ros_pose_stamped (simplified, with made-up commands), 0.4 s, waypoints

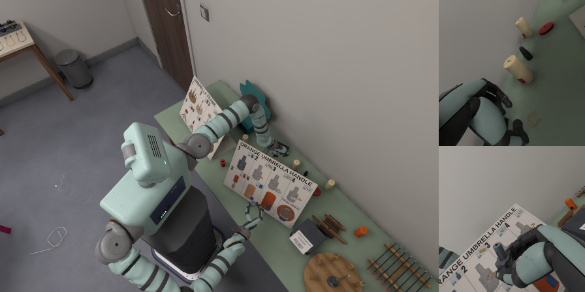R 340 227 225, -58 82 -2, 82 58 -4, 21, tips 13 22 104, 17 54 105, 4 55 105. L 301 625 36, 4 2 -100, -85 -53 -5, 14, tips 14 -21 90, 14 -59 92, 5 -37 62. Base. Camera 494 -172 1382, -33 42 -84, 83 55 -5
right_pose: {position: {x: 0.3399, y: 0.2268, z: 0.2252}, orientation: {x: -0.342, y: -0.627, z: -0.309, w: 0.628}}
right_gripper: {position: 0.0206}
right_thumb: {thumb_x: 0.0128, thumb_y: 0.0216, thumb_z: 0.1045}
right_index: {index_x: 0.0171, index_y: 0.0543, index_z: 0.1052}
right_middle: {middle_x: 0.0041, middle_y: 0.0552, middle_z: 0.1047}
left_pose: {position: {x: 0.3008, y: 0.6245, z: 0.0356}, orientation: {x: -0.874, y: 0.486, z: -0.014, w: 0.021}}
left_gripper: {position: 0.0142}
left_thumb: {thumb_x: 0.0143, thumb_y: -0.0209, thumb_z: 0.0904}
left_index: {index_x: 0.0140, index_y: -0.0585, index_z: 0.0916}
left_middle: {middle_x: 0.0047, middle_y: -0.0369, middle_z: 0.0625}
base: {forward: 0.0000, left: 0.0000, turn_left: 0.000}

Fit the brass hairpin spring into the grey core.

right_pose: {position: {x: 0.3396, y: 0.2264, z: 0.2254}, orientation: {x: -0.342, y: -0.627, z: -0.309, w: 0.628}}
right_gripper: {position: 0.0060}
right_thumb: {thumb_x: 0.0149, thumb_y: 0.0405, thumb_z: 0.0984}
right_index: {index_x: 0.0171, index_y: 0.0409, index_z: 0.1001}
right_middle: {middle_x: 0.0035, middle_y: 0.0504, middle_z: 0.1031}
left_pose: {position: {x: 0.3049, y: 0.6214, z: -0.0054}, orientation: {x: -0.876, y: 0.482, z: -0.013, w: 0.019}}
left_gripper: {position: 0.0144}
left_thumb: {thumb_x: 0.0143, thumb_y: -0.0205, thumb_z: 0.0902}
left_index: {index_x: 0.0140, index_y: -0.0585, index_z: 0.0915}
left_middle: {middle_x: 0.0047, middle_y: -0.0369, middle_z: 0.0626}
